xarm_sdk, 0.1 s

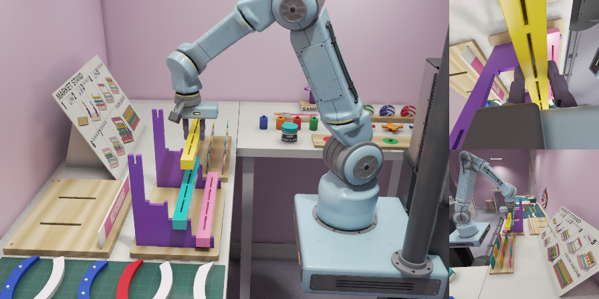R 475 -77 989, 0 1 -100, -100 -1 0, 30. Base. Camera 308 1057 1498, 6 -90 -44, -100 -6 0
arm.set_servo_cartesian([475.3, -77.2, 989.2, 180.0, 0.3, -89.5])
arm.set_gripper_position(350)
base.move(0.0, 0.0, 0.0)

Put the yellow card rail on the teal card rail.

arm.set_servo_cartesian([475.1, -21.6, 989.7, 179.9, 0.5, -89.4])
arm.set_gripper_position(0)
base.move(0.0, 0.1, 0.0)
